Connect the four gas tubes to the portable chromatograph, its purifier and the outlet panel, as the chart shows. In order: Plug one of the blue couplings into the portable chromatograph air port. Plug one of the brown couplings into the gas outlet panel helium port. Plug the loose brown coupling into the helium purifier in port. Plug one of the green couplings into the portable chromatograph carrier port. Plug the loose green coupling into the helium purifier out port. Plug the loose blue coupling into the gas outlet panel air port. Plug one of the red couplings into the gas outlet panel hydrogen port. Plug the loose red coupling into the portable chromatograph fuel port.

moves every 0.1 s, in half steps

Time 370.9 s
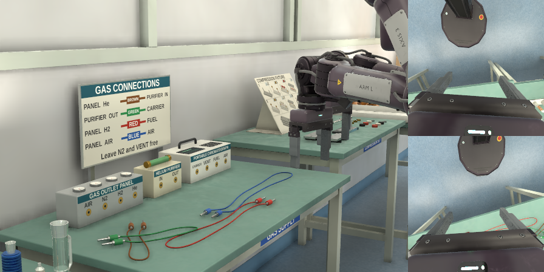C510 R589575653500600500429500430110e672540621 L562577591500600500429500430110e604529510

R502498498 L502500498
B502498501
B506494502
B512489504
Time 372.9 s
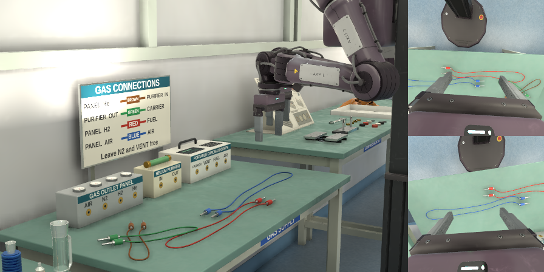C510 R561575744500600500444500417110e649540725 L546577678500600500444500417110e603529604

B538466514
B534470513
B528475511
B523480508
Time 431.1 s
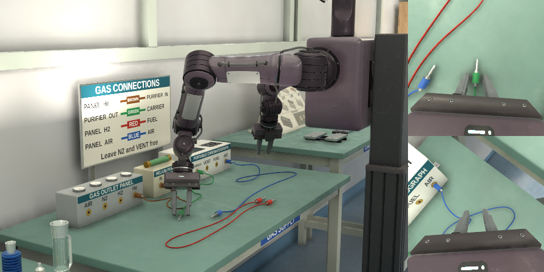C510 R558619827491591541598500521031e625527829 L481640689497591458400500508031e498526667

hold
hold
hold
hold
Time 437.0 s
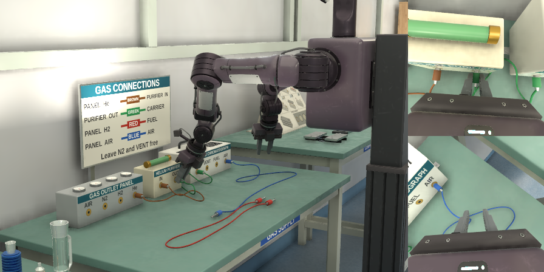C510 R558619827491591541598500521031e625528828 L476632765458587526553501585014e503528685

hold
L491494504
L498496500503500503517
L500496498
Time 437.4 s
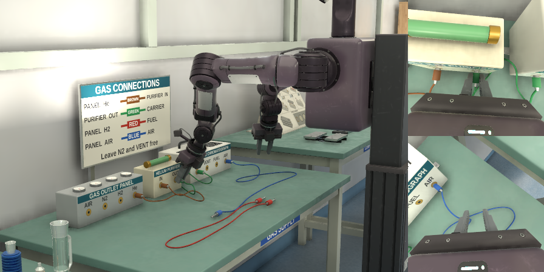C510 R558619827491591541598500521031e625528829 L476632765458587526553500585014e503528685

L500496498502500500500
hold
hold
hold
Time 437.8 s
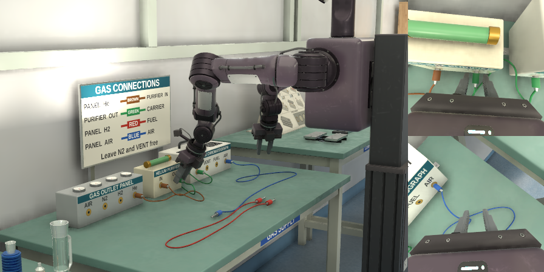C510 R558619827491591541598500521031e625528829 L476632765458587527553500585031e502528685

L503496497
L512488490
L524476483
L537466471500496500500e495474487
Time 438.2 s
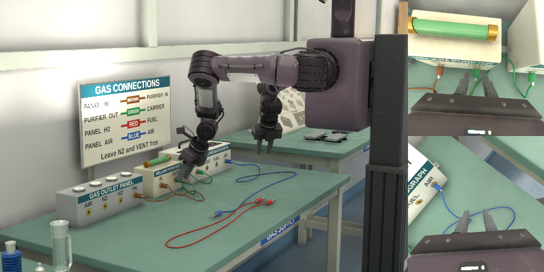C510 R558619827491591541598500521031e625528829 L479629763458587527553500585031e502526683

L548462459500488500500
L544472440498470500500
L539486425498452498500
L535496418498444498500
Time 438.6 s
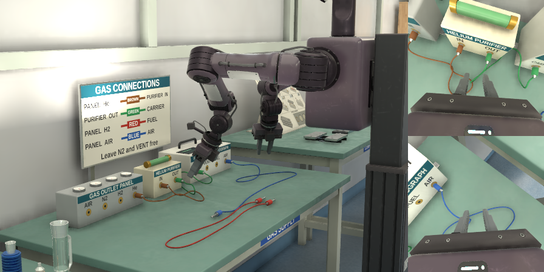C510 R559619827491591541598500521031e625527829 L489623749453587515529499596031e501523679

L535500418498442498500e502512511
L535502418499440496500e505500515
L535500418499440496500e507482522
L535500418499440496500e511464525
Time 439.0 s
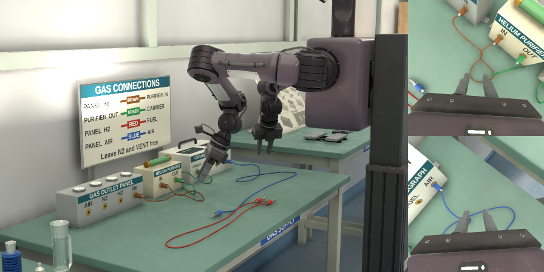C510 R558619827491591541598500521031e625528829 L496623732454588494485499599031e501522681

L537500418498440498500e513456525
L537502416498438498500e513462523
L539504418501438496500e507476508
L539510418501440496500e501486496
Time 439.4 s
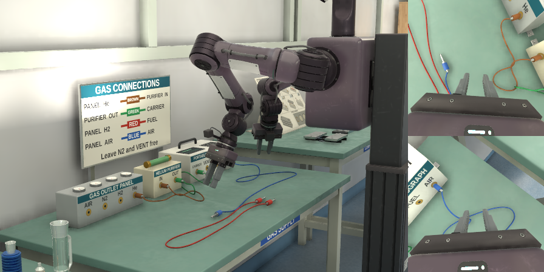C510 R559619827491591541598500521031e625527829 L504624714463590475443499582031e503514684

L539516418501442496500e497496487
L535518426500444498500e491508477
L533520434502450498500
L525516450502462498500
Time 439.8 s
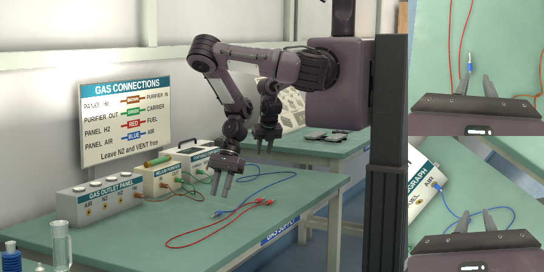C510 R558619827491591541598500521031e625527829 L511628699476590465416499554031e501515679

L518510467500476498500
L510504482500488498500
hold
hold
hold
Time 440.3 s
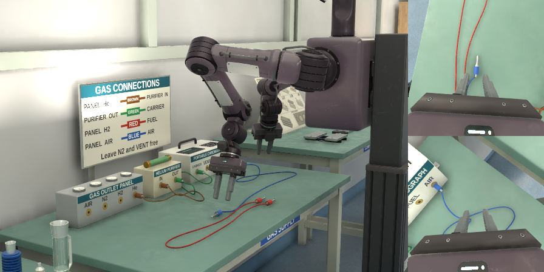C510 R558619827491591541598500521031e625527829 L513629696480591463412500547031e500516675

L497510493
L495524487500502500500
L492534480
L492536480500502500500
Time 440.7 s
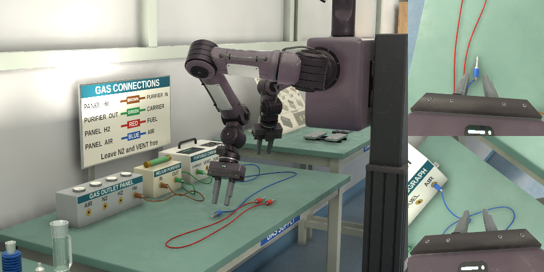C510 R558619827491591541598500521031e625528829 L511634694480591463412500548031e500519675

L495532487500502500500
L496526491
L499514496
hold
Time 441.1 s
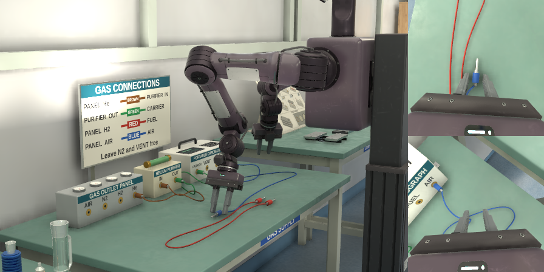C510 R558619827491591541598500521031e625527829 L510640692480591463413500548031e499523675

hold
L500498498500500500469
hold
hold
L500500498
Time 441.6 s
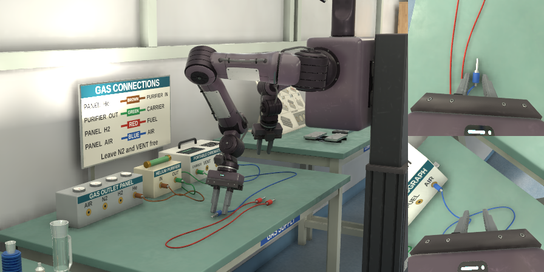C510 R558619827491591541598500521031e625527829 L510639692480591463413500549021e499523675

hold
hold
hold
hold
L500482498
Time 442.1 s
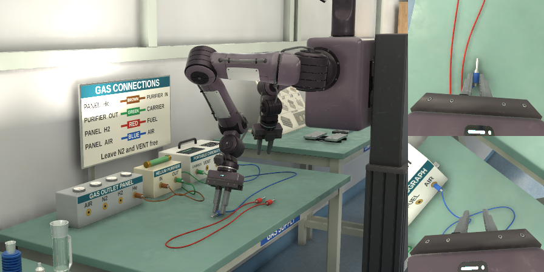C510 R558619827491591541598500521031e625527829 L510639692480591463413500549014e499523675

L498460498502502500500
L482442488502512500500e501450476
L459436474500526500500
L433458462498542500500
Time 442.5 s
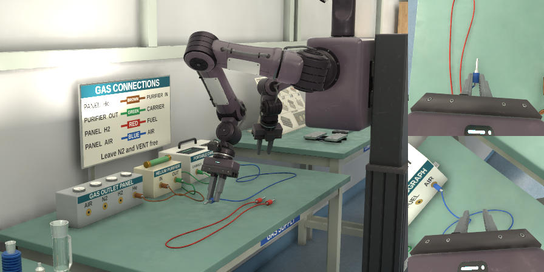C510 R559619827491591541598500521031e625528829 L504627689475591467420500561014e499513668

L412484454500554500500e499488403
L403498450500560500500e501518365
L401500449502560502500e516534346
L405500450502560502500e533534350
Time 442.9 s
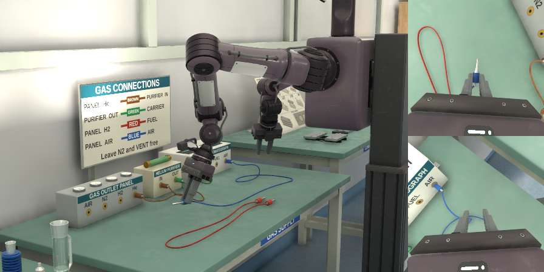C510 R558619827491591541598500521031e625527829 L482627679463591481454500589014e500514641

L410498451500558502500e548524365
L410496453500556502500e553514389
L410498455502558502500e556518404
L408498455502560500500e556534416
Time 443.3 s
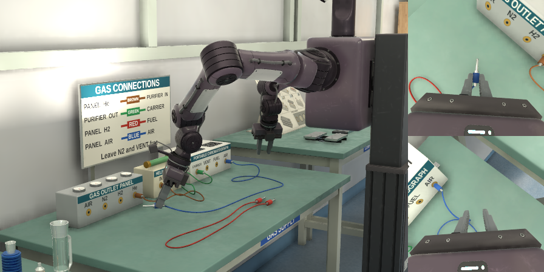C510 R558619827491591541598500521031e625527829 L463627669458591498496500600014e511518615

L408498453500562500500e549540435
L406498452500562502500e529530463
L406500454502560502500e508520490
Re500506500 L407506469502552502500e481516520
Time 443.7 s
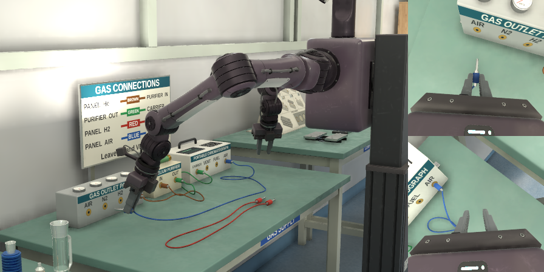C510 R558619826491591541598500521031e625528829 L444627660461591515535500594014e519525605

Re500504500 L412514491500538502500e459518546
L432518511500522500500e452518557
L455518519500510500500e460516551
L479510514e479508532
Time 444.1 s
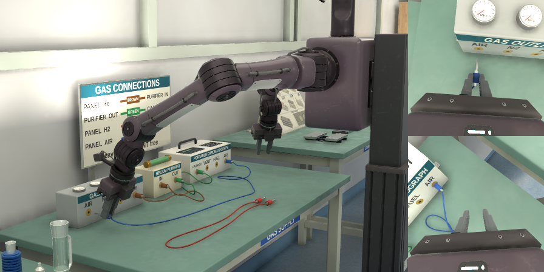C510 R558619826491591541598500521031e625528829 L427631661464591523553500585014e511528615

L494502507e490504516
Le494502509
hold
hold
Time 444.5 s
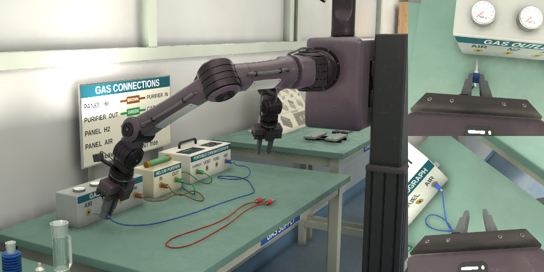C510 R558619826491591541598500521031e625528829 L427632661464591523553500585014e510529616

hold
hold
L504496501
hold
hold
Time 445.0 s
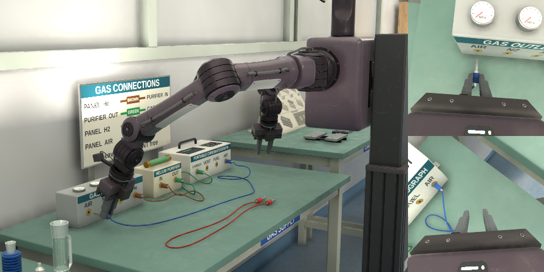C510 R558619826491591541598500521031e625528829 L427632662464591522553500585014e510529616

L492498507
L485498513
L482496515
L481496512
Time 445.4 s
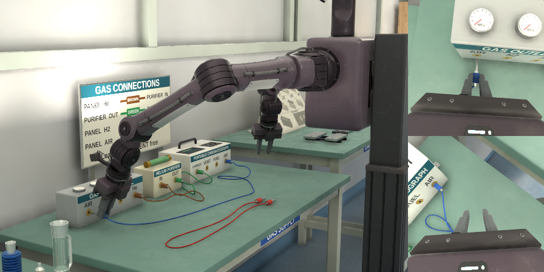C510 R558619826491591541598500521031e625528829 L424632664464591522553500585014e508529619

L481496512
L483496513
L478494516
L480496514502500502500
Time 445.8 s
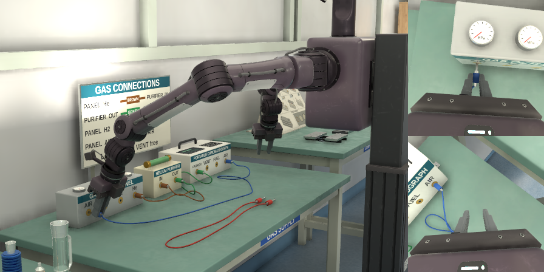C510 R558619826491591541598500521031e625528829 L421631666465591522553500585014e506530624

L478494516
L478494516501500504500
L473494519
L469494522
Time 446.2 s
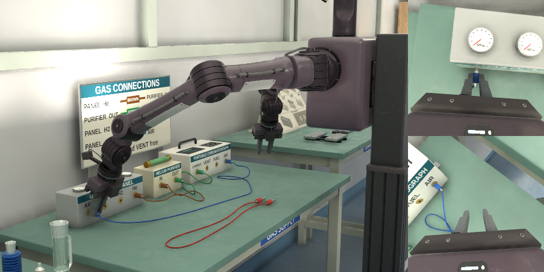C510 R559619826491591541598500521031e625528829 L418631667465591522553500585014e504531628

L476494517
hold
hold
L492494507503500505500
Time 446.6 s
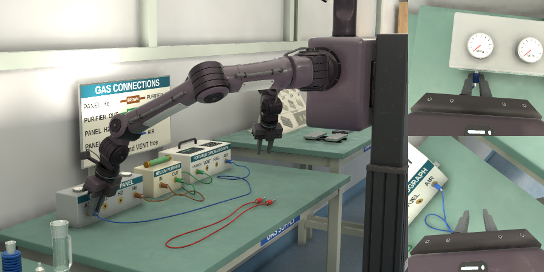C510 R559619826491591541598500521031e625528828 L417631668465591522553500585014e503531630

L500496502502500502517
L502496502
hold
hold
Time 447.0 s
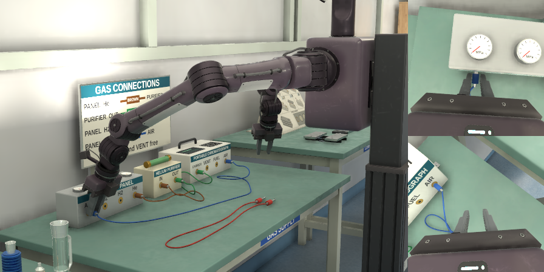C510 R558619827491591541598500521031e625528829 L416631669465591522553500585027e503531629

hold
hold
L505494495
L516484491
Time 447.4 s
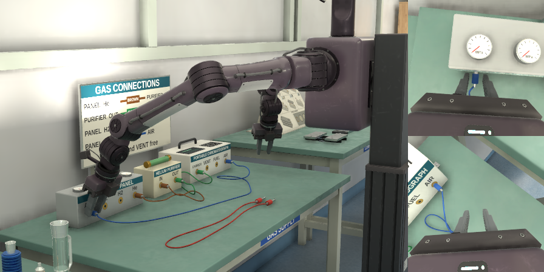C510 R558619827491591541598500521031e625528829 L416631668464591522553500585031e504531628

L530474486
L549462482500504500500
L568460489500510500500
L591472514500524500500
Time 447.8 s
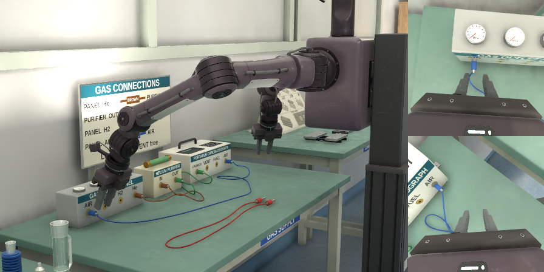C510 R558619826491591541598500521031e625528829 L426624665465591523556500583031e510526616

L605486544500538500500
L612494560500544500500e528494467
L615498564500546500500e523500472
L615500563500546498500
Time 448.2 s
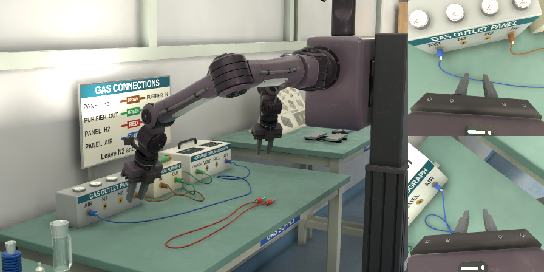C510 R558619827491591541598500521031e625528829 L450622676473590533578501562031e518526606

L616500561500546498500
L616498561502544500500
L616498561500544500500
L616498561500546498500
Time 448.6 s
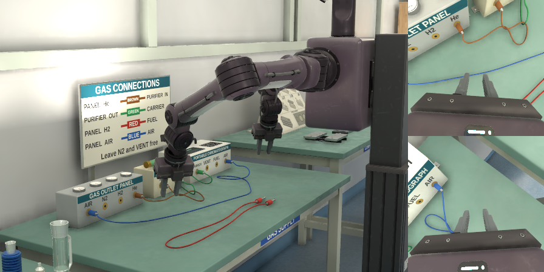C510 R558619826491591541598500521031e625528829 L475623689486591540595501532031e521527603

L616498561500546498500
L616500559500546500500
L616500559500546500500
L616498559500546498500e462494543
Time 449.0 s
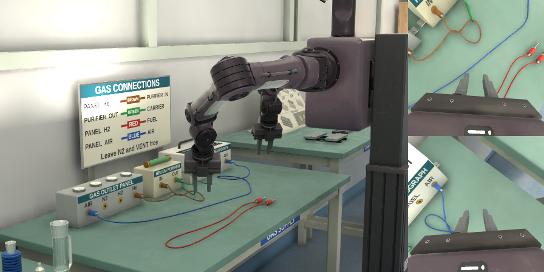C510 R558619827491591541598500521031e625528829 L501623702500591542600501497031e517527607

L614498558500544498500e455494554
L614502558500544500500e451500563
L613510556500544500500e450506579
L608516551500542500500e451508590
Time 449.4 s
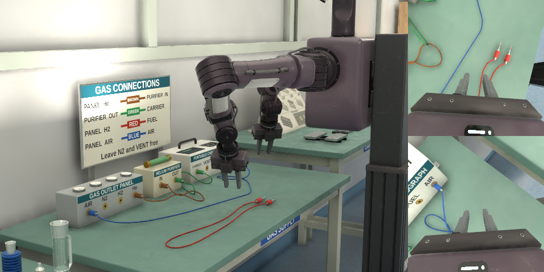C510 R558619827491591541598500521031e625528829 L526624715515591539593500464031e507527621

L598520546500538500500e455512590
L574518535500530498500e469512575
L549514521502520498500
L525506510
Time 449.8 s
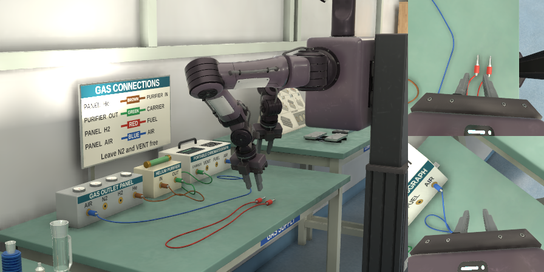C510 R558619827491591541598500521031e625528829 L542628723524591535583500444031e500530637

L508502500500502500500
L500498498
hold
hold
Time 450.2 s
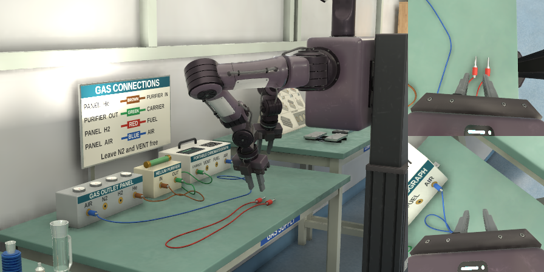C510 R558619827491591541598500521031e625528829 L543628723524591535582500443031e500530638

hold
L499500496
hold
hold
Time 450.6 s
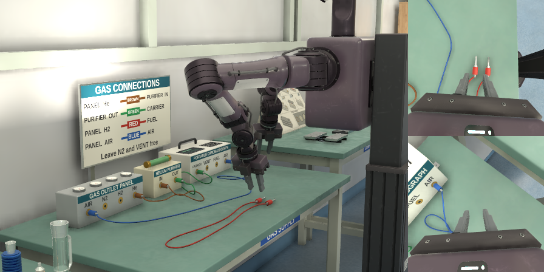C510 R558619827491591541598500521031e625528829 L543628723524591535582500443031e500530637

hold
L503514505
L508528512
L509536514
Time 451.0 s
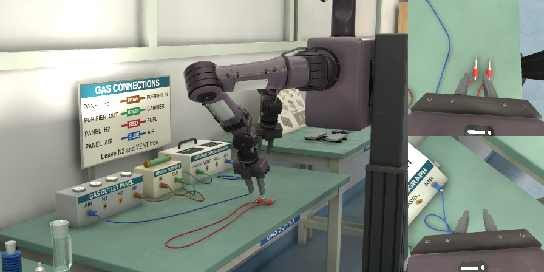C510 R558619827491591541598500521031e625528829 L543631724524591535582500443031e500532640

L509538514
L506536510
L505528505
L502514500
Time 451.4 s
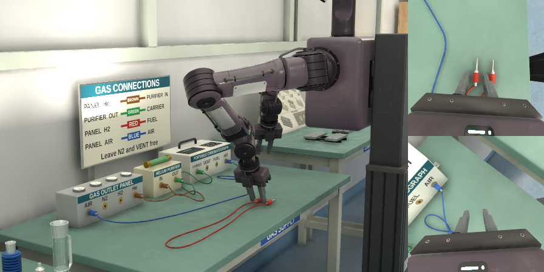C510 R558619827491591541598500521031e625528829 L545640727524591534582500443031e499537645

hold
hold
L502500500500500500469
hold
hold
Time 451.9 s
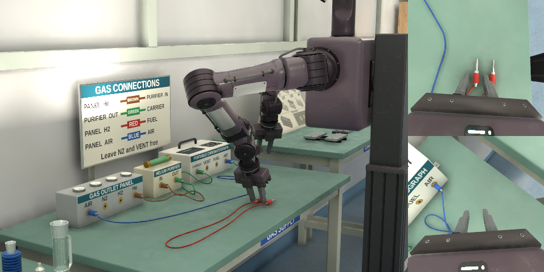C510 R558619827491591541598500521031e625528829 L545640727524591534582500443031e499537645

L500498498
hold
hold
hold
hold
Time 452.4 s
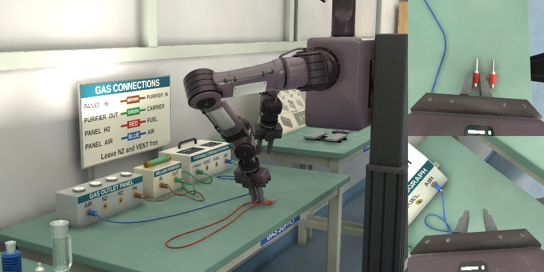C510 R558619827491591541598500521031e625528829 L545640727524591534582500443014e499537645

L500480498
L497460497502498500500
L478442489500488500500
L454438477500476500500
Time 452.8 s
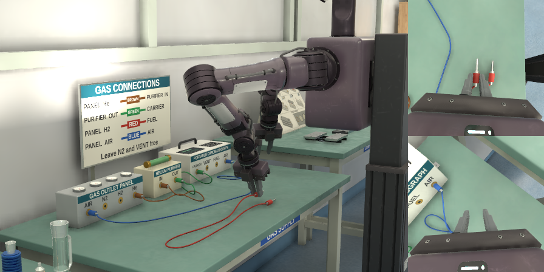C510 R558619827491591541598500521031e625528829 L543632726523591536584500446014e500533641

L422458464500458500500
L396484452500444500500e532480411
L383498447500440500500
L383502447500440500500
